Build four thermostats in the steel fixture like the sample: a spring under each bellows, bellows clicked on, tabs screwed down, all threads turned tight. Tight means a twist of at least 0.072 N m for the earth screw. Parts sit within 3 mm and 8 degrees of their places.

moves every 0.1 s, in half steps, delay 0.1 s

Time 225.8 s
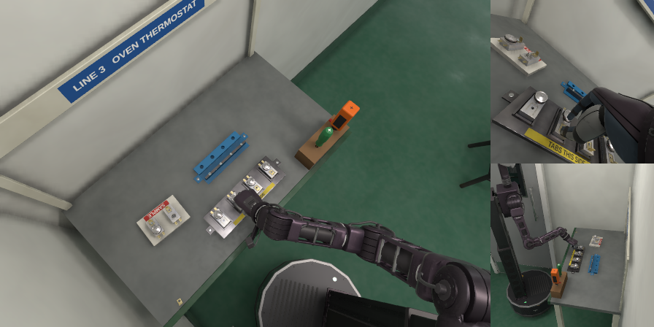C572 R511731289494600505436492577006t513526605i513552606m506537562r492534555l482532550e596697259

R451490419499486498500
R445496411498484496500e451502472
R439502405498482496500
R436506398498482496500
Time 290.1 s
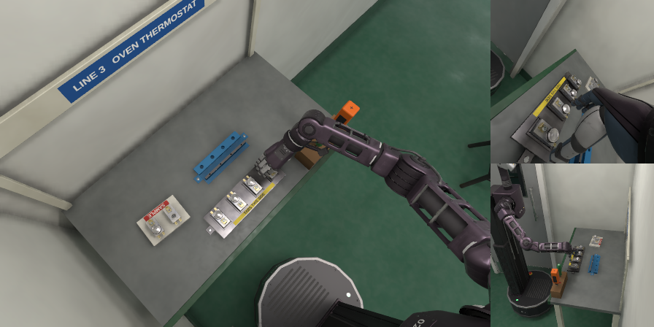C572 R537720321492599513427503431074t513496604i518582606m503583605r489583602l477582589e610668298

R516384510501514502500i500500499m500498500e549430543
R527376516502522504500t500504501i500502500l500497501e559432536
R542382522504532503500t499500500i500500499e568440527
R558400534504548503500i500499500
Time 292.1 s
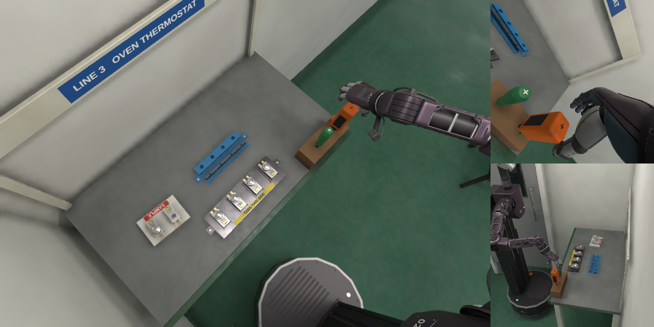C572 R590688356523594525427500568064t512501605i518577606m503577605r489578602l477579590e658640301

hold
R498500496502502499500
hold
R498500496500500500500
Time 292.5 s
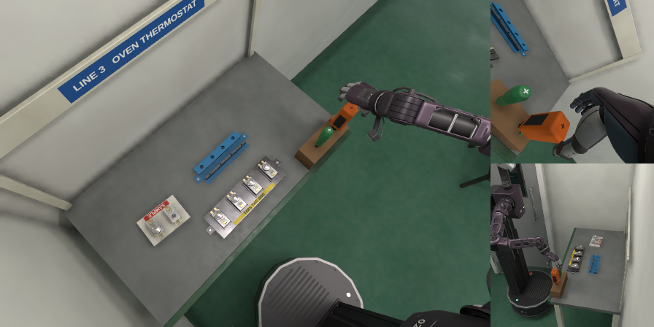C572 R590689356523594525427500568064t512501605i518577606m503577605r489578602l477579590e658640301

hold
hold
R499526498
R498552496
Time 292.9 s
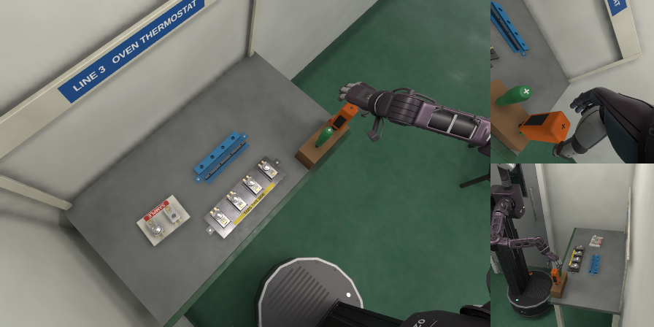C572 R590689356523594525427500568064t512501605i518577606m503577605r489578602l477579590e658640301

R498562496
R499550498
R498532496
R498518496
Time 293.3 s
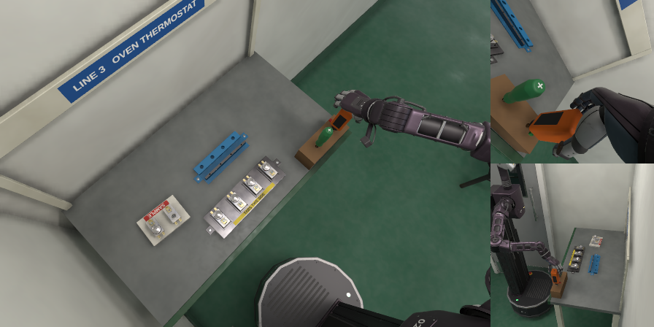C572 R590699356523594525427500568064t512501605i518577606m503577605r489578602l477579590e656644300

R499506498
R499502498
hold
hold
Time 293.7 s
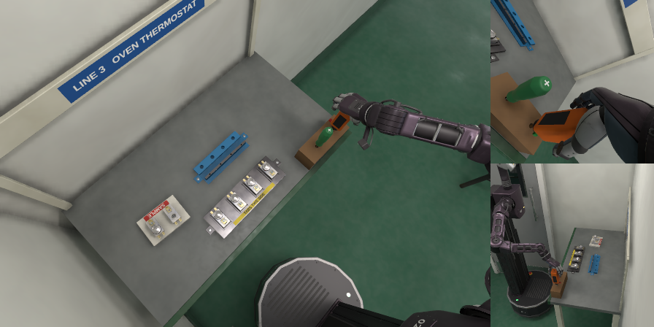C572 R590702355523594525427500568064t512501605i518577606m503577605r489578602l477579590e656645300

hold
Rt502512500i500487500m500487500r500488500
Rt504525500i501486501m500489502r500485500
Rt504530499i501483499m500485498r500485500
Rt503527498i500484498m500485497r500491500
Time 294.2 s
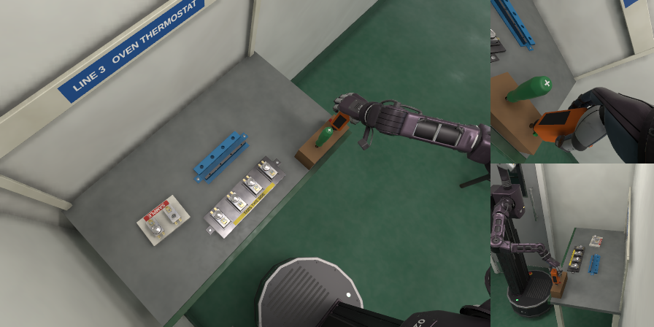C572 R590702355523594525427500568040t514515605i518566606m503567606r489567602l477579590e656645300

Rt502529494i500483497m500484495r501490499
Rt501532493i500483497m500484495r501487498
Rt499533492i500483496m500484494r501485496
R499500498500500500500t498533492r501484495
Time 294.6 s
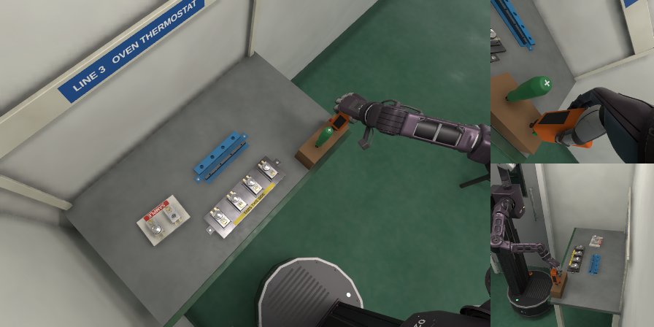C572 R590702355524594525427500568036t516514607i520563606m503563605r489562603l477579590e656645300

R499500498
hold
hold
R499476498
R499452498
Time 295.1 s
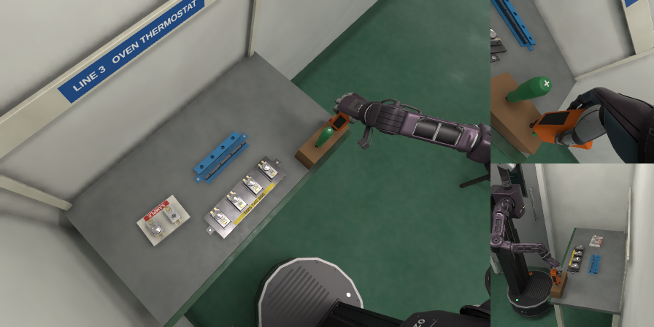C572 R590702355524594524427501568036t516513607i520562606m502562605r489561602l477579590e656645300

R499428498
R498422496
R498416496
R492418502
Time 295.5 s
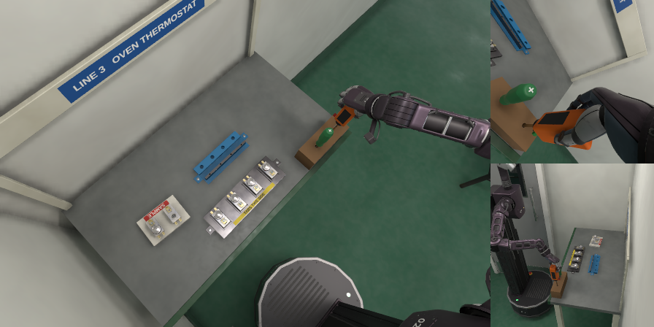C572 R590693355524594524427501568036t516513607i520562606m502561605r489560602l477579590e657641301

R463428515502494499500
R425446524501486497500
R396472514500480496500
R384492489500478496500
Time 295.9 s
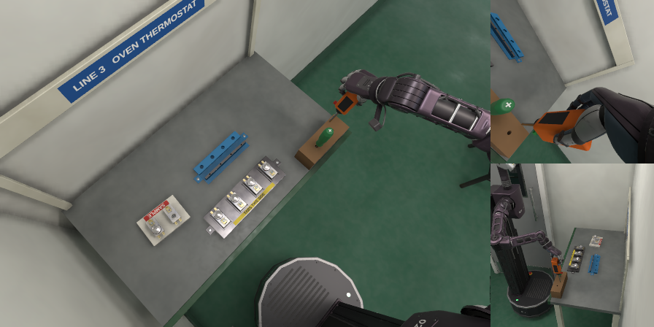C572 R583677358523594526424501565036t517513607i520562606m502560605r489559602l477579590e651641304

R391504452503478496500
R405506421502480499500e449508509
R414506403503480501500e460490510
R419504399501480502500e461480512
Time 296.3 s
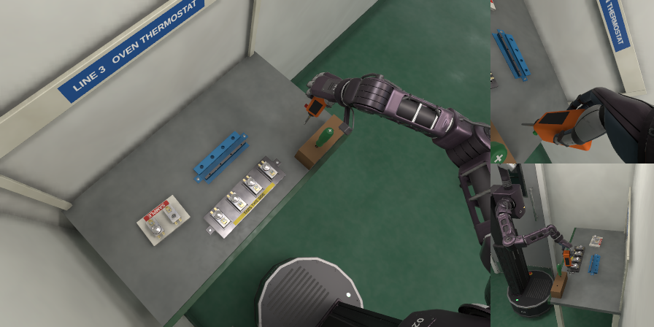C572 R561677352521593529415503553036t517513607i520562606m502560605r489559602l477579590e635646307

R417506400500478500500e452478511
R418504402498480501500e445476510
R419504399498480501500e438472509
R418504397498478501500e433466507
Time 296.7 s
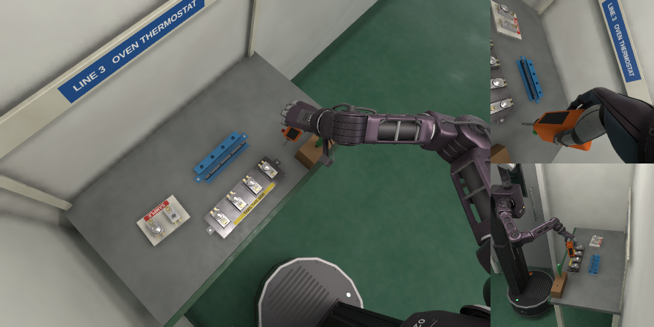C572 R544679332517593532409502540036t517513607i520562606m502560605r489559602l477579590e625642310

R420504396500478500500e421464502
R421504398500478500500e416470496
R418504397500478500500e413478488
R419504399500478500500e412486482
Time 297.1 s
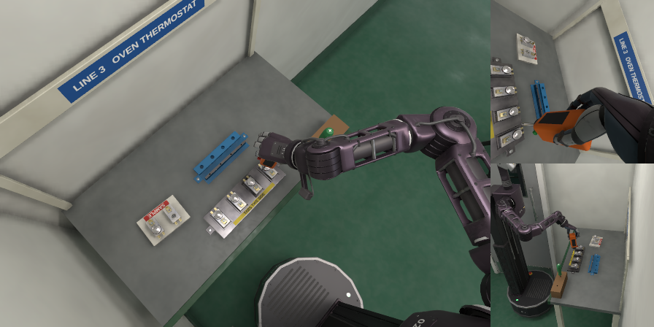C572 R527680312512593534403503526036t517513607i520562606m502560605r489559602l477579590e609636310

R418506397500478500500
R422512400500480500500
R427518406501482502500
R437524419501482502500
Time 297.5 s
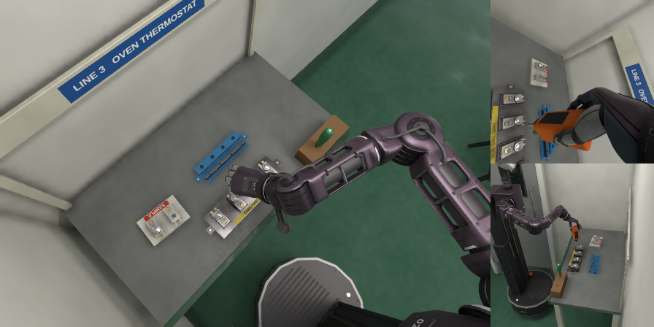C572 R512682295507593535401503513036t517513607i520562606m502560605r489559602l477579590e590635305

R456526439500486500500
R472524460498492501500
R485522478e485510487
R493516490501498502500
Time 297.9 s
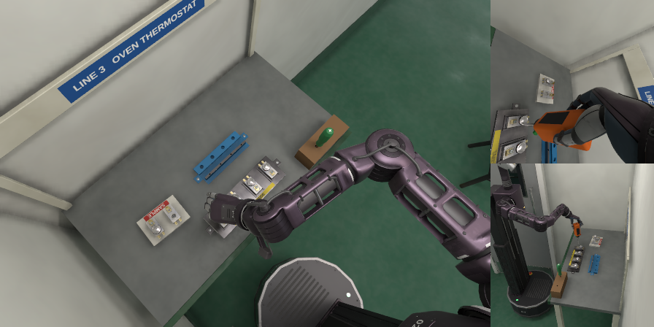C572 R500688280503593536400503502036t517513607i520562606m502560605r489559602l477579590e580640299

R499508494
R500504496
R501500497
hold
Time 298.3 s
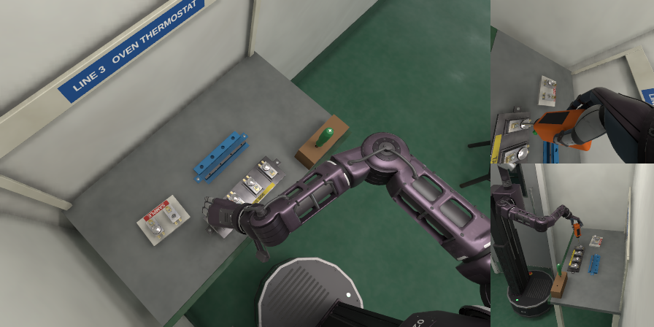C572 R499691279502593536400502501036t517513607i520562606m502560605r489559602l477579590e579641298

hold
hold
hold
R499500498498500496500
R498500496498500492500
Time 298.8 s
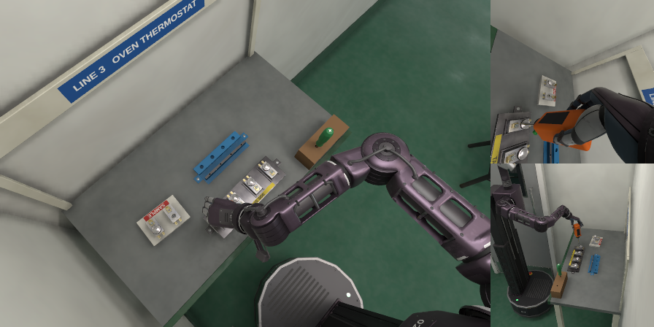C572 R499691279503593536400502501036t517513607i520562606m502560605r489559602l477579590e579641298

R498500496498500492500
hold
R500498496499500498500
hold
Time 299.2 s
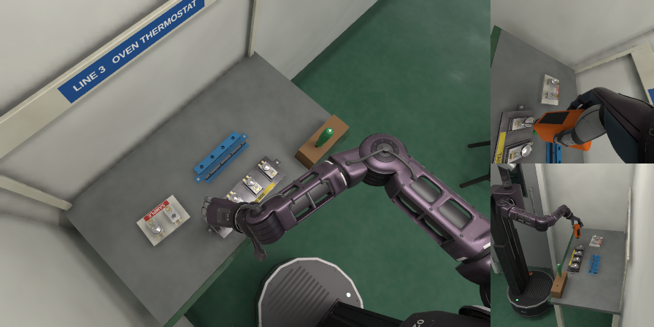C572 R499692279507594535400507501036t517513607i520562606m502560605r489559602l477579590e577640297

hold
R500498496
R500500496
R500504496
R500508496
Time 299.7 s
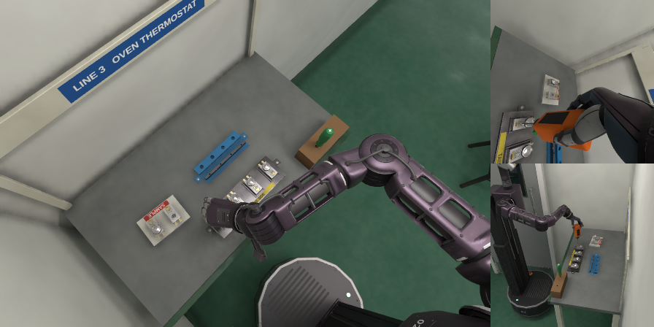C572 R498692279507594534400507501036t517513607i520562606m502560605r489559602l477579590e577641297

R500508496
R500508496
R501508497
R501512497
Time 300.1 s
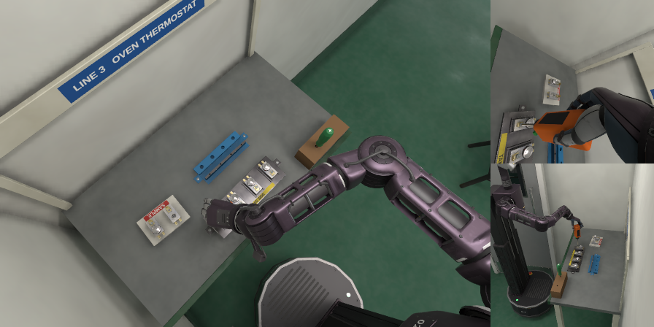C572 R498694279507594534400507501036t517512607i520562606m502560604r489559602l477579590e577642296

R502514499
R502516499
hold
hold
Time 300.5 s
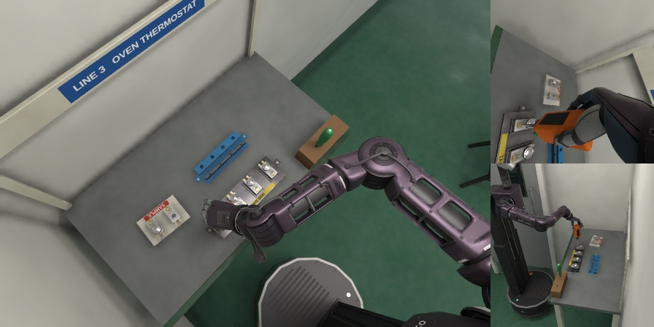C572 R498694278506594535400506501036t516512607i520561606m502560604r489558602l477579590e577642296

R501516502
hold
hold
hold
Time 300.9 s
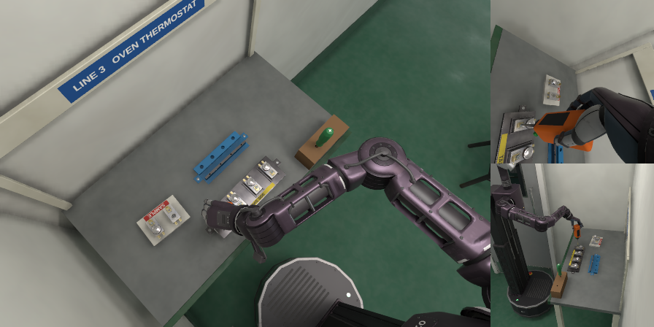C572 R498694278506594535400506501036t516512607i520561606m502560604r489558602l477579590e577642296

R501516502
hold
hold
R503516501
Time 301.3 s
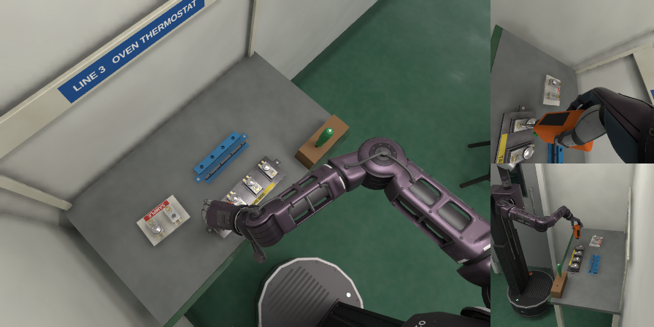C572 R498694278506594535400506501036t516512607i520561605m502560604r489558602l477579590e577642296

hold
R503516501
R501516502
hold
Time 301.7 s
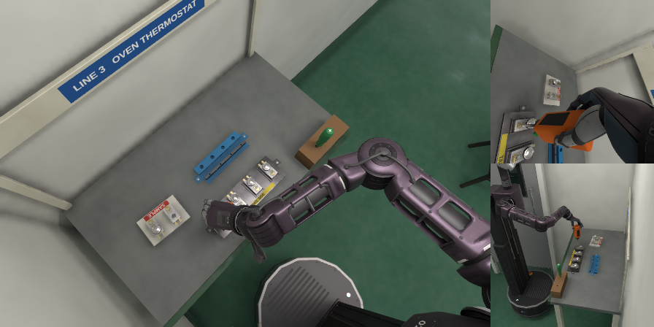C572 R498695278506594535400506501036t516512607i520561605m502560604r489558601l477579590e577643296

R501516502
R503518501
hold
hold
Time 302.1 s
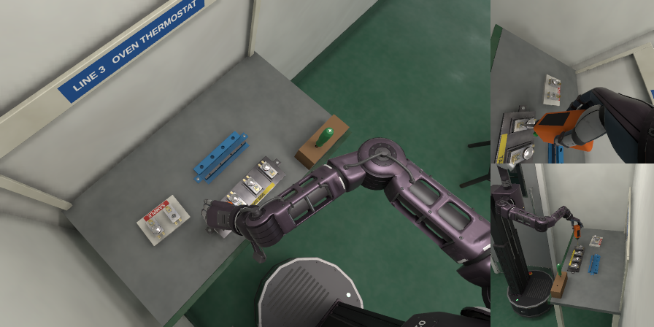C572 R498695278506593535400506501036t515512607i520561605m502560604r489559602l477579590e577643296

hold
hold
hold
hold
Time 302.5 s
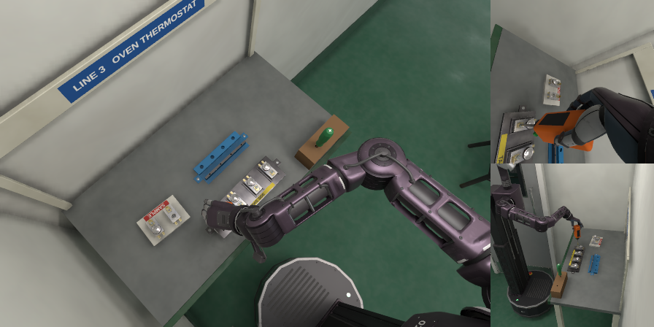C572 R498695278506593535400506501036t515512607i520561605m502560604r489559602l477579590e577643296

hold
hold
hold
hold
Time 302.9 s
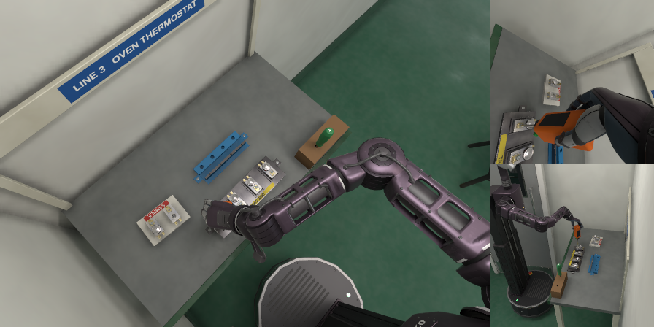C572 R498695279506593535400506501036t514512607i520560605m502560604r489560602l477579590e577643296

hold
hold
hold
hold
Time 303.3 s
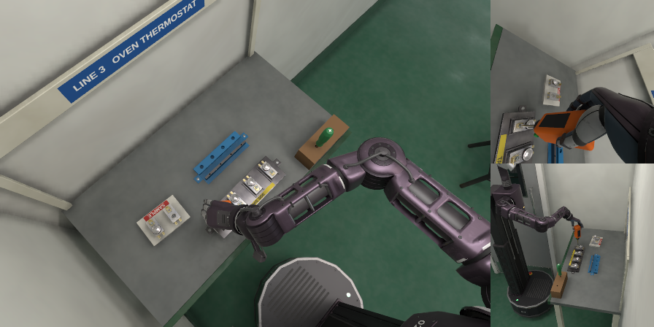C572 R498695279505594535400505500037t510511607i520560605m502561604r490562602l477579590e577643296

Rt506536492r500497501
Rt507536492r500495501
Rm501485495r500492500
Rr500488499
hold
Rt508535493
hold
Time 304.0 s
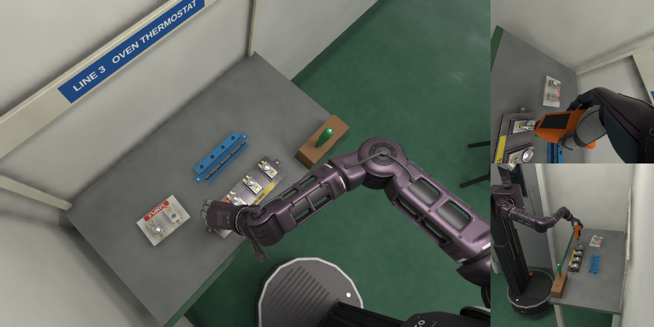C572 R498696278504594535400505499037t509512606i520560605m502562604r489564603l477579590e578643296

hold
hold
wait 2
R504506500499498494500
R507498501500490496500
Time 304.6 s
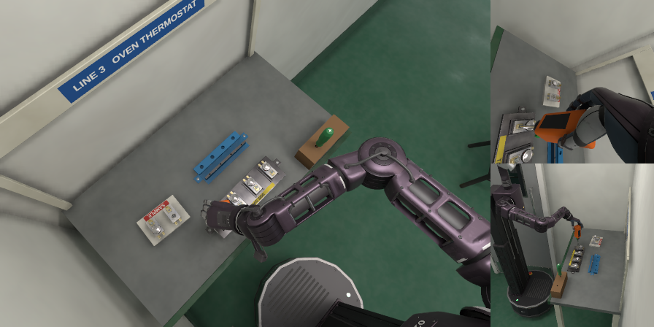C572 R498696278504594535400505499037t509512606i520560605m502562604r489564603l477579590e578643296

R507496501500478496500
R508496498500468496500
R507496497501462497500
R507496497502466499500e516480515
